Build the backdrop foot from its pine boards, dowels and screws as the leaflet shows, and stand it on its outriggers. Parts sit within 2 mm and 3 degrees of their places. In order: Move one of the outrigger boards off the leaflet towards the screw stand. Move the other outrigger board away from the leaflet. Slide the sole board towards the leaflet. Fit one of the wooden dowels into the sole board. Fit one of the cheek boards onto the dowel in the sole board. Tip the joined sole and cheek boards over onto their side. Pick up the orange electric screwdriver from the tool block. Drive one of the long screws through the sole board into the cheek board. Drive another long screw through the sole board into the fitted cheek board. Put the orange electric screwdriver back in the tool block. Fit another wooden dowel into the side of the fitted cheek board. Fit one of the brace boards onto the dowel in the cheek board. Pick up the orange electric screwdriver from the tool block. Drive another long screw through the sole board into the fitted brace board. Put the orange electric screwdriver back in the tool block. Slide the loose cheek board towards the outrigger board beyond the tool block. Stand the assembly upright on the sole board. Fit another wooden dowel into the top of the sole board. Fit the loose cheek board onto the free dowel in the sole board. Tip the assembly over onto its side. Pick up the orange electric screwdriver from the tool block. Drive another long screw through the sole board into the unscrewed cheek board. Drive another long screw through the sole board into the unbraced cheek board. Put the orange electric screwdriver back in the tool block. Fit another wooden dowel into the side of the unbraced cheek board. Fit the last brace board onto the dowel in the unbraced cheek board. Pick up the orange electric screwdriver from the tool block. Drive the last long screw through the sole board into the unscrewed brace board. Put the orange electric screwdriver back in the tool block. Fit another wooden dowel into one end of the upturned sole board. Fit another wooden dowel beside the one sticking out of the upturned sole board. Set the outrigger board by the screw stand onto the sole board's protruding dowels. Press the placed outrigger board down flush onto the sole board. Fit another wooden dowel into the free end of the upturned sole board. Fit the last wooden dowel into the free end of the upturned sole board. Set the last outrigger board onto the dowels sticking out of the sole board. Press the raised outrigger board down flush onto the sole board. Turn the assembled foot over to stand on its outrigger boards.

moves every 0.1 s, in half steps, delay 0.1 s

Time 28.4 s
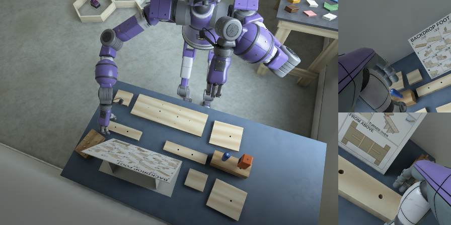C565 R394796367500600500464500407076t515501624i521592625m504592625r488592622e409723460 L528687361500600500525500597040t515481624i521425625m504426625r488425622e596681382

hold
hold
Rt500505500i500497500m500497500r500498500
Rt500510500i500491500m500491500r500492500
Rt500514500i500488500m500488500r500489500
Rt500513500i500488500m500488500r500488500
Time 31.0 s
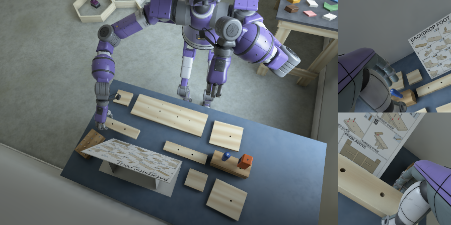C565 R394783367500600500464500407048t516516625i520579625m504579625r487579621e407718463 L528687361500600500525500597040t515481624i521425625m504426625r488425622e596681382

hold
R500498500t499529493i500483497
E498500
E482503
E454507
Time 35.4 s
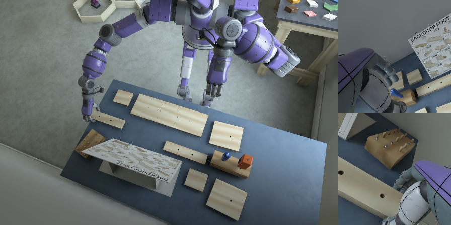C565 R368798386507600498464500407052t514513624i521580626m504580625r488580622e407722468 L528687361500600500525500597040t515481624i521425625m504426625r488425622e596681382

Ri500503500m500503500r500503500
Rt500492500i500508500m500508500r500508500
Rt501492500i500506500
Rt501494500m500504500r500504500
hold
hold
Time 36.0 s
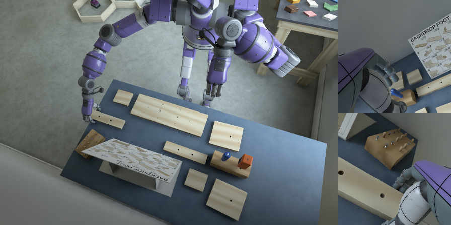C565 R368798386507600498464500407068t515505624i521588626m504589625r488589622e407722468 L528687361500600500525500597040t515481624i521425625m504426625r488425622e596681382

hold
R500496500
R500490500
R500476500
R500458500e489472511
R500446500e488466517
R499438501e488468517
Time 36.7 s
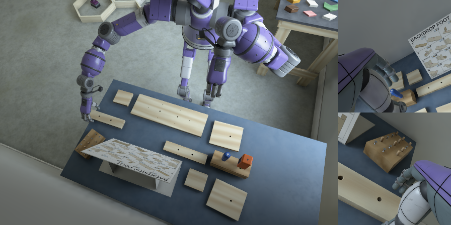C565 R367791385507600498463500407068t515505624i521588626m504589625r488589622e405716471 L528687361500600500525500597040t515481624i521425625m504426625r488425622e596681382

R500446500
R500462500
R501480499
R500492500
hold
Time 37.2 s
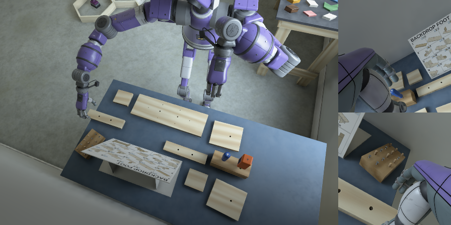C565 R368780386507600498464500407068t515505624i521588626m504589625r488589622e404712473 L528687361500600500525500597040t515481624i521425625m504426625r488425622e596681382

hold
L497514494t500503500i500498500m500497500r500497500e507500502
L495532486500502500500t500508500i500492500m500491500r500491500e518498505
L490554476t500514500i500487500m500486500r500486500e527498507
L485574467500504500500t500515500i500485500m500485500r500485500e527504507
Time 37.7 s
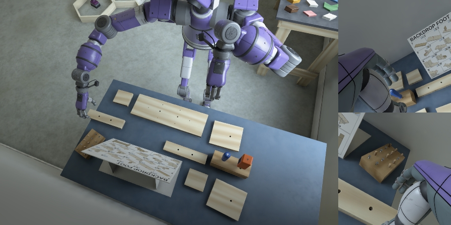C565 R368780386507600498464500407068t515505624i521588626m504589625r488589622e404712473 L527692358500600500525500597050t515485624i521420625m504420625r488420622e600681383

L485584462e520522503
L484590460500504500500e509536497
L484592460500504500500
L484590460499504501500
L484592460499504501500
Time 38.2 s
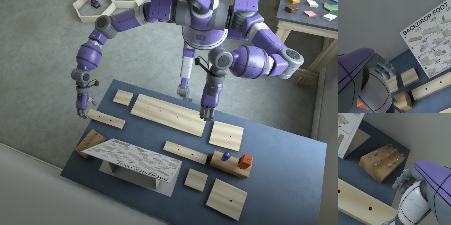C565 R367780386507600498463500407068t515505624i521588626m504589625r488589622e404712473 L523713349500600500528500596075t515498624i521408625m504408625r488407622e602688382

L484590460499504501500
L484590460500504500500
L482590462500504500500
L482592462499504501500
L485588462499504501500
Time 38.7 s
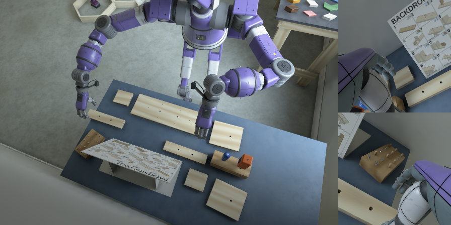C565 R368780386507600498464500407068t515505624i521588626m504589625r488589622e404712473 L518738338500600501532499595076t515498624i521408625m504408625r488407622e599702381

L485590462
L484590460499502501500
L484590460499504501500
L484588460500504500500e466534500
L484588463500504500500e460532499
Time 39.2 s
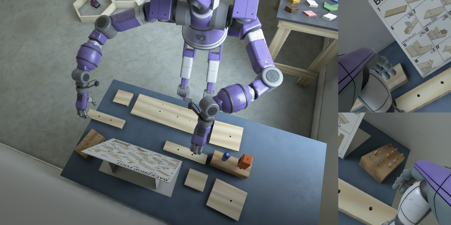C565 R368780386507600498464500407068t515505624i521588626m504589625r488589622e404712473 L514766326500600501536499593076t515498624i521408625m504408625r488407622e590716381

L485584467e465534504
L492576477497502500500e470534507
L496564487e479528507
L497544494
L499530499
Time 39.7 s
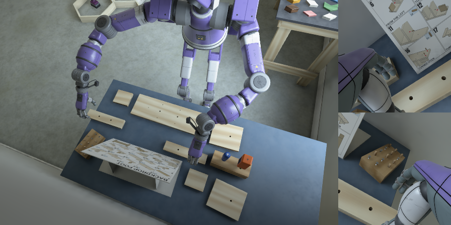C565 R368780386507600498464500407068t515505624i521588626m504589625r488589622e404712473 L511787320501600500538500592076t515498624i521408625m504408625r488407622e583724382

hold
L501504501
hold
hold
L500504500
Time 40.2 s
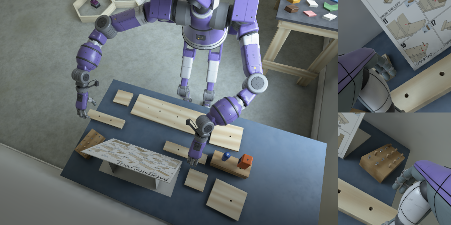C565 R368780386507600498464500407068t515505624i521588626m504589625r488589622e404712473 L511789320500600500538500593076t515498624i521408625m504408625r488407622e582725383

L500510503
L500520503
L500526503
L500530503
L501528501
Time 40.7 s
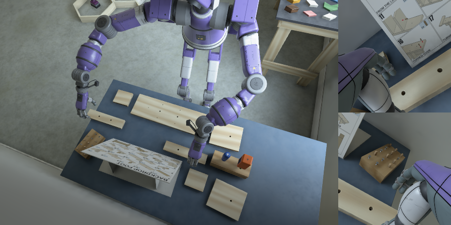C565 R368780386507600498464500407068t515505624i521588626m504589625r488589622e404712473 L511794321500600500538500593076t515498624i521408625m504408625r488407622e581728384

L500522500
L500514500
hold
hold
hold
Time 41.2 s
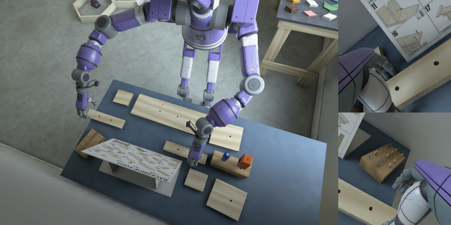C565 R368780386507600498464500407068t515505624i521588626m504589625r488589622e404712473 L511798321500600500538500593076t515498624i521408625m504408625r488407622e580729384

Lt500498500i500503500m500503500r500502500
Lt500492500i500509500m500509500r500508500
Lt500488500i500513500m500512500r500512500
Lt500489500i500512500m500512500r500512500
Lt500489500i500506500m500511500r500511500
Lt500492500i500499500m500505500r500505500
Lt500496500i500503500m500500499r500504500
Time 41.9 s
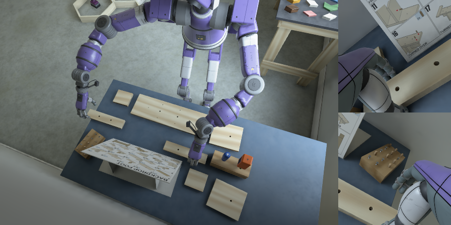C565 R368780386507600498464500407068t515505624i521588626m504589625r488589622e404712473 L511798321500600500538500593051t515488625i521421625m504422625r488422622e580729384

Lt501485498i500509499m500503499r500502499
Lt502474495i500515498m500507498r500504499
Lt502472494i500515498
Lt501470493i499518497m500510498
hold
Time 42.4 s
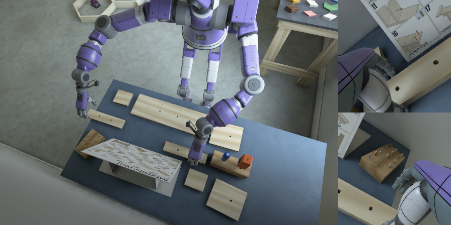C565 R368780386507600498464500407068t515505624i521588626m504589625r488589622e404712473 L511798321500600500538500593048t516485624i521422625m504422625r487423622e580729384

hold
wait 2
L500496500
L500488500
L500474500
L500462500
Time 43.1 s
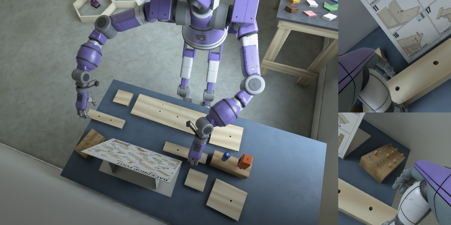C565 R368780386507600498464500407068t515505624i521588626m504589625r488589622e404712473 L511796321500600500538500593048t516485625i520422626m504422625r487423621e581729384

L500450500
L500444500e514470489
L500456500t500471493e510474490
L499472499501500501500e504484496
L500484500
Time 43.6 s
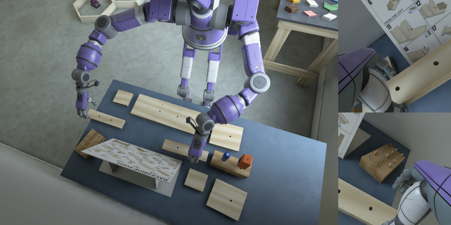C565 R368780386507600498464500407068t515505624i521588626m504589625r488589622e404712473 L511784321500600500538500593048t515486625i520422626m504423625r487423621e584722382

L500494500
hold
hold
L500484500
L503464500
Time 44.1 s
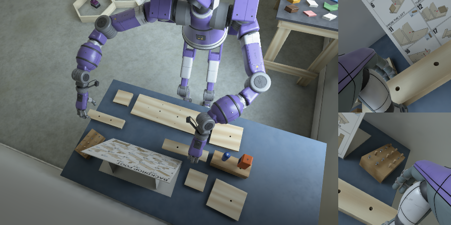C565 R368780386507600498464501407068t515505624i521588626m504589625r488589622e404712473 L511782321500600500538500593048t515486624i520422626m504423625r487423621e585721382

L503436500t499471493
L504416501
L506404500
L506400500e513450490
L504396501e510446490
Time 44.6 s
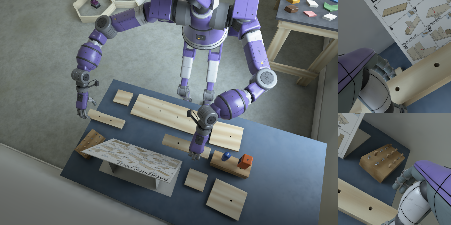C565 R368780386507600498464500407068t515505624i521588626m504589625r488589622e404712473 L512762321500600500538500593048t514486624i520423626m504423625r487423621e588715380

L506400503e507450493
L504400501e504452496
L506398500e500452497
R500500500 L506398500501502501500e497452497
L506396500e494450497
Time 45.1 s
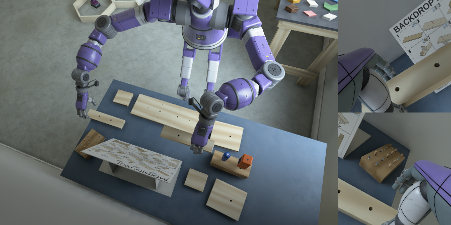C565 R368780386507600498464500407068t515505624i521588626m504589625r488589622e404712473 L514731321499600500538500592048t514486624i520423626m504423625r487423621e589698378

L506400500e490450498
L507400502e489450500
L524420505e507462504
L545442506e528476509
L571464507t502470493e554490515
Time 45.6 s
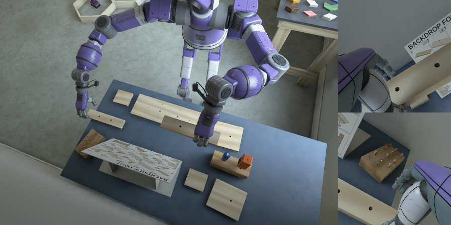C565 R367780386507600498464500407068t515505624i521588626m504589625r488589622e404712473 L518709322499600500539500592048t514486624i520423626m504423625r487423621e589688379

L588486510e575506522
L597500511501500501500e579512527
L597498511e580510534
L600498511501502501500
L602504513
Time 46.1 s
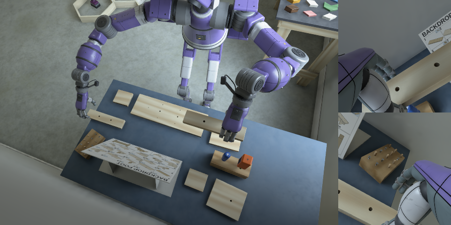C565 R368780386507600498464501407068t515505624i521588626m504589625r488589622e404712473 L543706324498600500539501592048t514486624i520423626m504423625r487423621e608688385

L599498513
L599500513501500501500
L600498511
L600500511
L600500511
